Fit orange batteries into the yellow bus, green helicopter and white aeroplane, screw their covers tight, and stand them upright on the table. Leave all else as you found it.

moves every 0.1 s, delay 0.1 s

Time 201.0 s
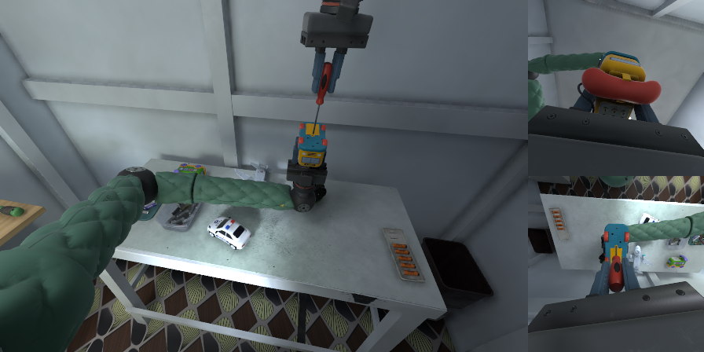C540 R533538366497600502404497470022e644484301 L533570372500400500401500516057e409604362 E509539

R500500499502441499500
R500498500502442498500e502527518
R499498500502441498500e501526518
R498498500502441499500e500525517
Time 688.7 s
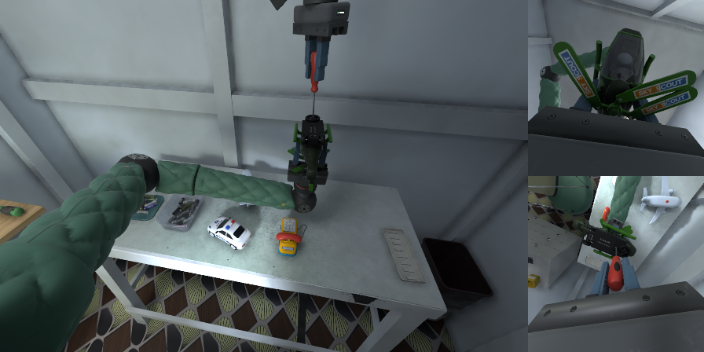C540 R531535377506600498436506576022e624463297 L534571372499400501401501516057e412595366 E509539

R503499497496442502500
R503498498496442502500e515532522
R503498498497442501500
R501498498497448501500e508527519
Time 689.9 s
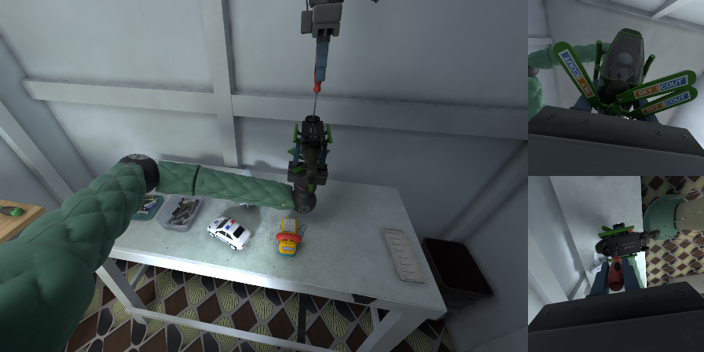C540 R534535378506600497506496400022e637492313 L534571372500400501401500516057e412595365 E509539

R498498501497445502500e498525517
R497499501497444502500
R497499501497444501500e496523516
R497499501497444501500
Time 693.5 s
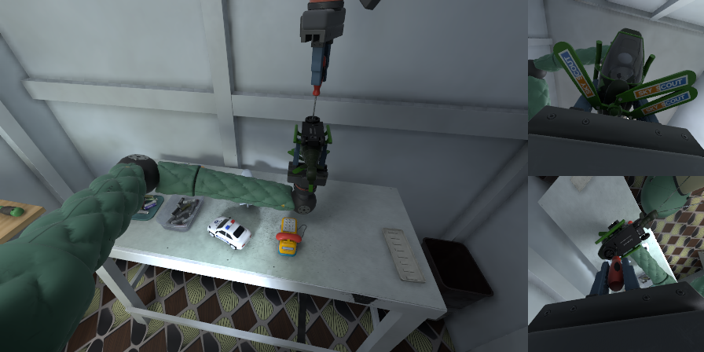C540 R533537377505600497431502427022e633477304 L534572372500400501401500516057e411595365 E509539

R497502496503552498500e484481495
R497502497503551498500e483482496
R497503498503552498500
R497503498502549498500e480482496
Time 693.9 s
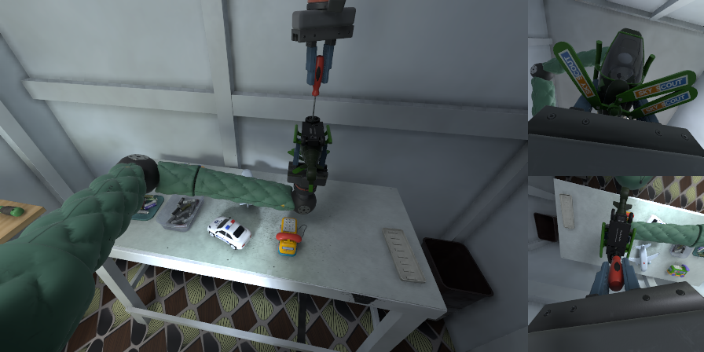C540 R532537376506600497400506495022e627467299 L534571372500400501401500516057e412595366 E509539

R498503499501533499500
hold
R500503498500503499500
hold
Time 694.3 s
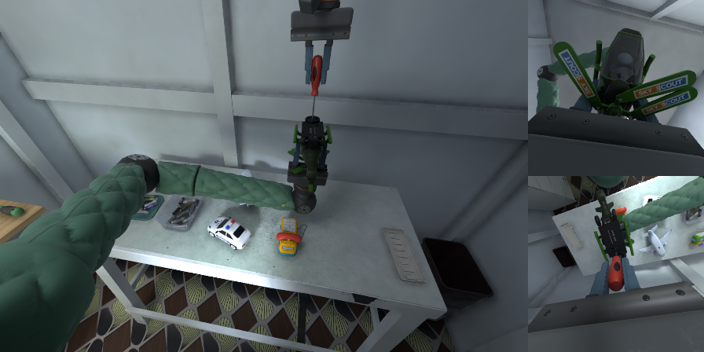C540 R531537376506600497403506524022e624462297 L534571372500400501401500516057e412595366 E509539

hold
R500496498
R499491499
R499492499
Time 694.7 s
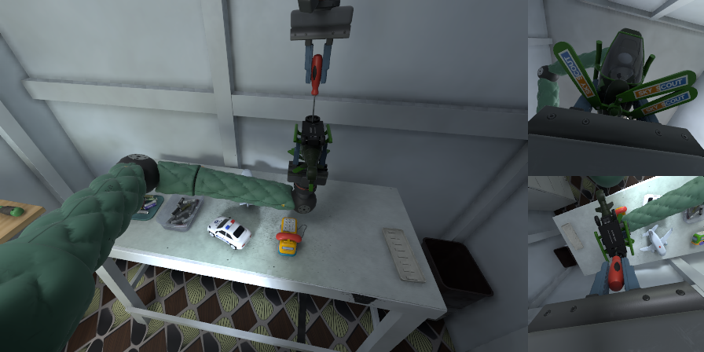C540 R531535376506600497403507524022e624462296 L534570372499400501401501516057e412595366 E509539

hold
R500498498
hold
R500498498500496500500
R501497498499476501500e505515514
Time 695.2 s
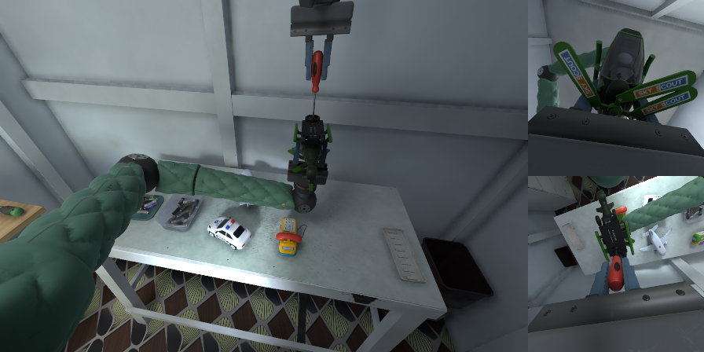C540 R531535376506600497403507524022e624462296 L534571372500400501401501516057e412595366 E509539

R502497499497455501500e512525519
R503498500496444501500e514531523
R503498500496443502500e513532522
R503498500496443502500
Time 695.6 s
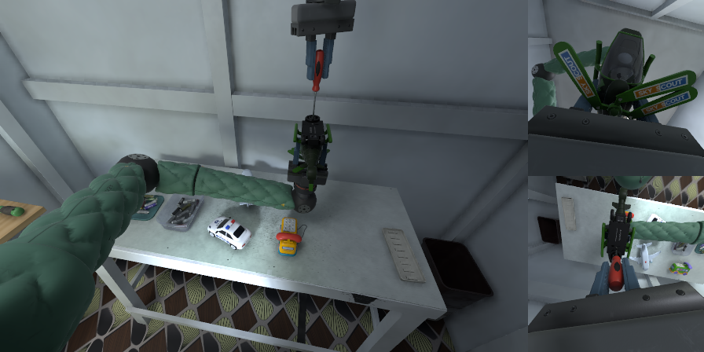C540 R532534377507600497409505459022e631472302 L534571372500400501401501516057e412595366 E509539

R502499500497443502500e509531521
R500499501497443501500
R500498501496443501500e504529521
R499499501496444501500e503528520
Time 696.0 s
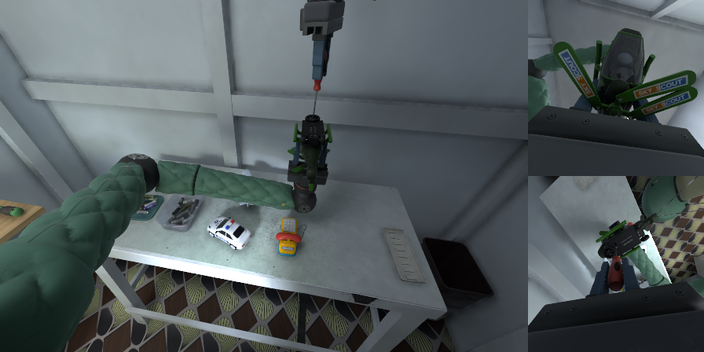C540 R533534377507600497471499404022e635483309 L533571372500400501401500516057e412595366 E509539

R499499502496443502500e502527519
R498499502496443502500
R498499501497443502500e500527518
R497499501497443502500
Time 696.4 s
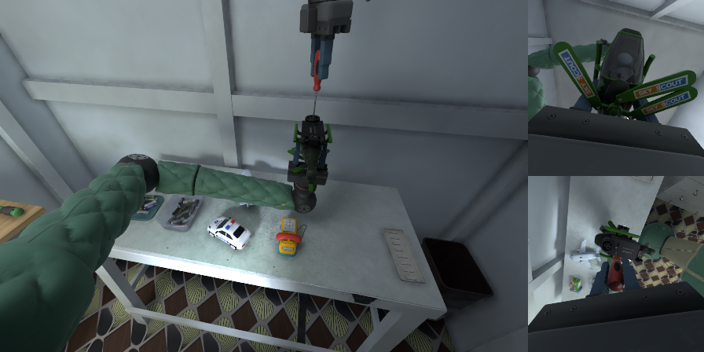C540 R533534379506600497553494415022e637494315 L533571372500400501401501516057e412595366 E509539

R497499500497444501500e497524517
R497499500496444501500e496523516
R496499499496443502500e496523515
R496499498496444502500e496524515
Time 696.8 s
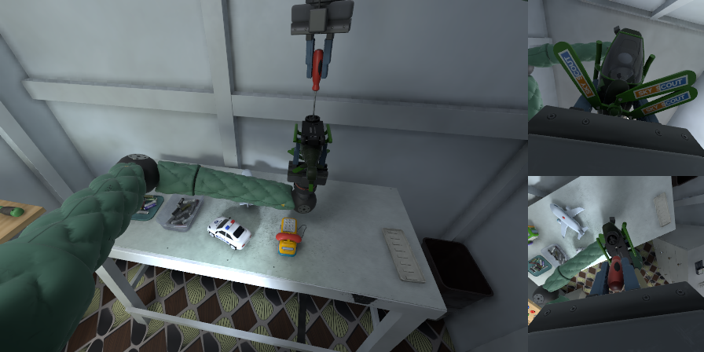C540 R532534379507600497598493484022e636502320 L533571372500400501401501516057e412595365 E509539

R496499498497446502500e496522514
R497499498498463501500e496512509
R498499498499481500500e497503503
R499497498500493500500
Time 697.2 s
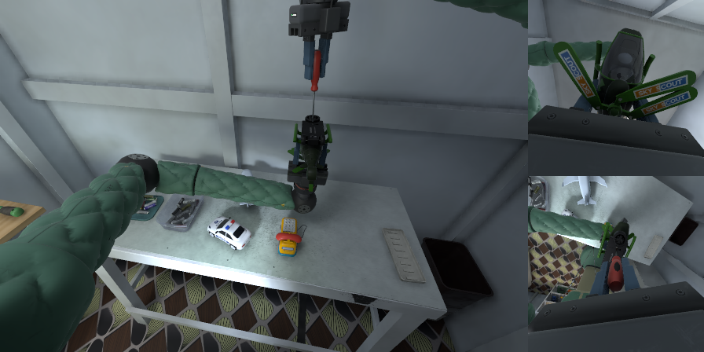C540 R531535379507600497588496547022e636506322 L533571372500400501401500516057e412595365 E509539

hold
hold
hold
hold
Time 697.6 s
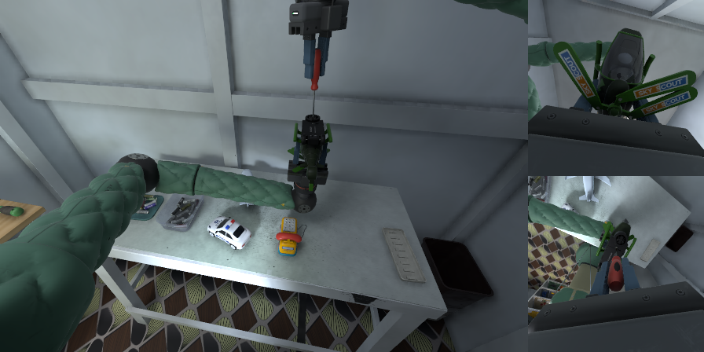C540 R531534379507600497586496550022e636505322 L533570372500400501401501516057e412595366 E509539

hold
R500506499500503500500
R501511499501507500500
R501509499501509500500
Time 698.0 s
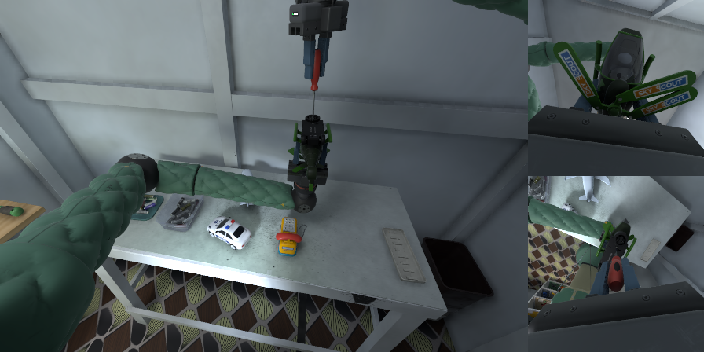C540 R531536379506600497588496547022e636506322 L534571372500400501401500516057e412595365 E509539

R500504499501511500500e499500501
R500502498501516499500
R500501498502522499500
R501502498502530499500e498497500
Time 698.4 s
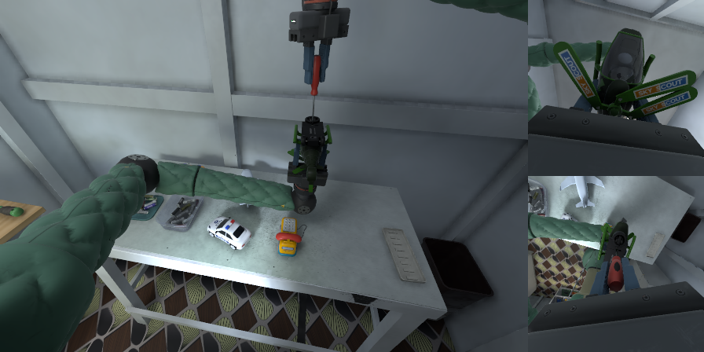C540 R532537379506600497596495528022e637504320 L534572371500400501401500516057e412595365 E509539

R502502499502537499500
R502501499502540499500e498491497
R502502498502540498500
R499498498500497500500e498507505 L499498499500500500500
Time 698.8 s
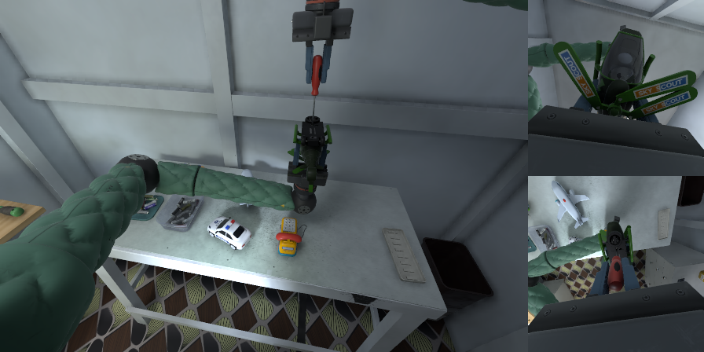C540 R532537379506600497597493475022e637499317 L533572372500400501401500516057e412595365 E509539

Re498513509
hold
hold
R500499498
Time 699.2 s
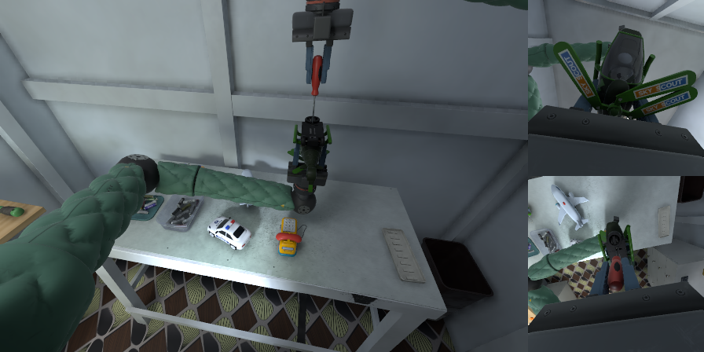C540 R532538379506600497599494485022e637501318 L533572372500400501401500516057e411595365 E509539

hold
R500501498500501500500
R500504499500504499500
R501504499501519498500
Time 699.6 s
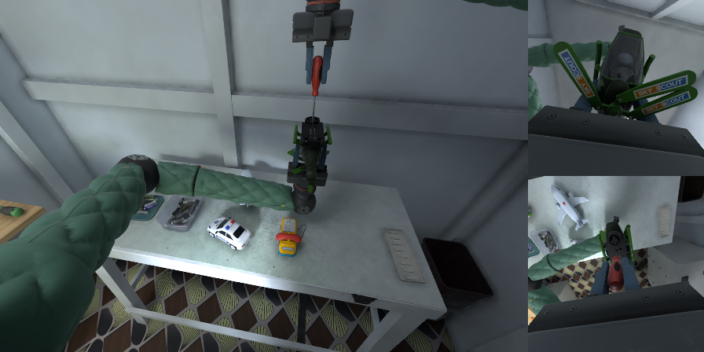C540 R532538379505600497599494484022e637501319 L533572372500400501401500516057e411596365 E509539

R501502498502537498500e497492497
R502501497503546498500
R502501496503548498500e497487494
R502501496503548498500e496486495
